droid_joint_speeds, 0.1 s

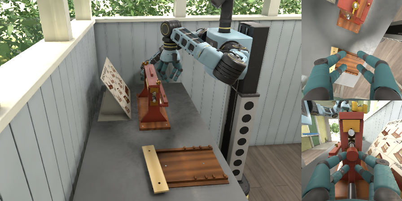R joints 67 60 -110 64 10 87 138, 447 -253 133, 0 100 0, 100 0 1, 17, tips 18 -15 130, 19 18 130, -19 14 130, -19 -13 130. L joints 98 67 -72 119 -74 110 -104, 385 256 322, 0 0 -100, -94 -35 0, 24, tips 19 20 131, 19 -21 131, -19 -20 131, -19 20 131. Torso joints 676. Base. Camera 552 1272 705, -7 -90 -44, -100 8 0

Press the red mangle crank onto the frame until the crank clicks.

[0.01, 0.00, 0.00, 0.06, 0.00, -0.06, 0.00, 0.98, 0.000, 0.000, 0.000, 0.000, 0.000, 0.000, 0.000, 0.000, 0.000, 0.000, 0.000, 0.000, 0.00, 0.00, 0.00, 0.00, 0.00, 0.00, 0.00, 0.79, 0.000, 0.000, 0.000, 0.000, 0.000, 0.000, 0.000, 0.000, 0.000, 0.000, 0.000, 0.000, 0.000, 0.000, 0.000, 0.00]
